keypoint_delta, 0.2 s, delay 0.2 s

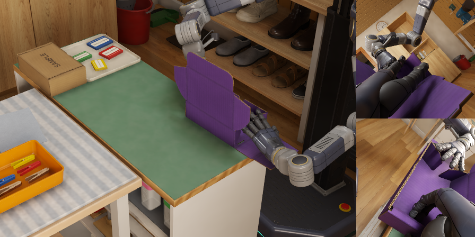R 107 1082 1564, -10 99 12, 66 16 -73, 26, tips 16 29 124, 24 70 126, 6 71 125, -10 40 62, -22 40 57. L 260 1131 1390, -32 76 56, 29 65 -71, 50, tips 69 -88 86, 34 -149 88, 5 -157 97, -23 -148 93, -50 -127 77. Base. Camera 1954, 1 59 80, 100 -1 0

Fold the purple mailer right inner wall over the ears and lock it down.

R506510492501498501483498522t501503498i500500500m500500500r500500501l500500501 L499501501501498502503505495t500500500i501499497m500500500r500501501l500500498 B500500500
